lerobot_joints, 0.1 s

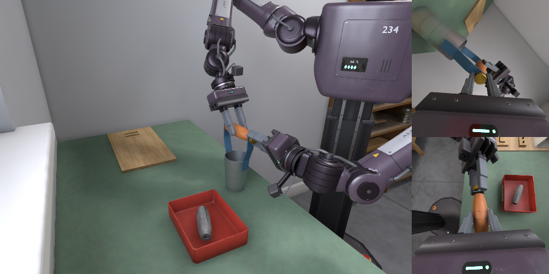R joints 22 125 -45 136 -23 24 -111, 354 -304 974, 29 47 -83, 86 -52 1, 33. L joints 78 -4 -131 60 52 50 -132, 389 -245 971, -52 -85 1, 50 -30 81, 26. Torso joints 717. Base. Camera 1036 -80 1268, -82 -40 -41, -43 90 -1
{"right_j1.pos": 22.3, "right_j2.pos": 124.9, "right_j3.pos": -45.3, "right_j4.pos": 136.0, "right_j5.pos": -22.6, "right_j6.pos": 24.0, "right_j7.pos": -110.5, "right_grip.pos": 30, "left_j1.pos": 77.7, "left_j2.pos": -3.5, "left_j3.pos": -131.1, "left_j4.pos": 59.7, "left_j5.pos": 51.6, "left_j6.pos": 50.0, "left_j7.pos": -131.6, "left_grip.pos": 24, "t1.pos": 716.7, "forward.pos": 0.0, "left.pos": 0.0, "turn_left.pos": 0.0}

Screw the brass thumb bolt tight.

{"right_j1.pos": 22.4, "right_j2.pos": 125.0, "right_j3.pos": -45.5, "right_j4.pos": 135.9, "right_j5.pos": -22.7, "right_j6.pos": 23.9, "right_j7.pos": -110.4, "right_grip.pos": 0, "left_j1.pos": 78.9, "left_j2.pos": -6.3, "left_j3.pos": -136.9, "left_j4.pos": 56.8, "left_j5.pos": 59.5, "left_j6.pos": 46.3, "left_j7.pos": -151.3, "left_grip.pos": 0, "t1.pos": 716.4, "forward.pos": 0.1, "left.pos": 0.1, "turn_left.pos": 0.0}
